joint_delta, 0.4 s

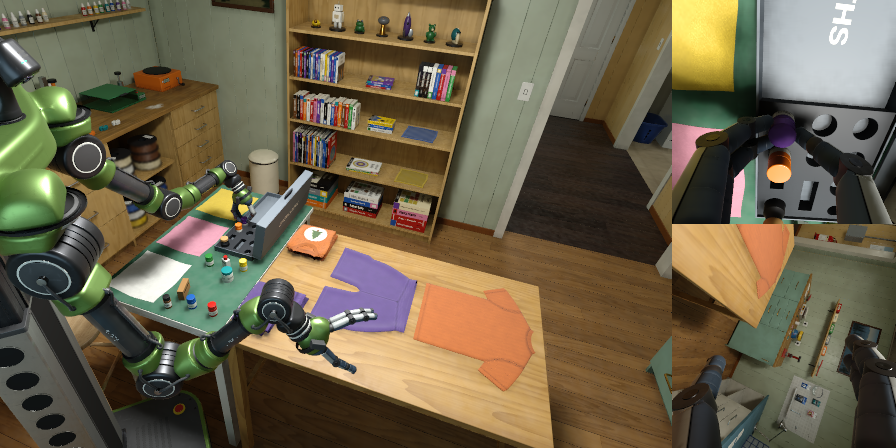R joints 18 12 123 -12 -100 -20, 624 -415 1121, 91 -27 -31, 38 26 89, 126, tips 0 -75 146, 12 74 147, -12 74 147. L joints 40 34 58 40 -87 95, 580 543 854, 0 0 -100, 71 -70 0, 20, tips 0 19 145, 12 -20 147, -12 -17 146. Torso joints 658. Base. Camera 274 -916 1895, 38 72 -58, 90 -43 6

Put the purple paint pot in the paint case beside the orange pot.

L501502496500501498508t500504500i500495500m500496500 B500500500
